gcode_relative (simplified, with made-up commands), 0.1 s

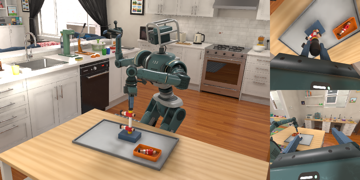R 298 -359 557, 67 73 -7, 73 -65 21, 110. L 480 360 232, -1 0 -100, 28 96 0, 30. Base. Camera 1136 1557 792, -47 -82 -32, -87 48 4

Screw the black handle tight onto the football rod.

T2 G91 G1 X0.0 Y0.0 Z0.0 A0.0 B0.0 C0.0 S45.5
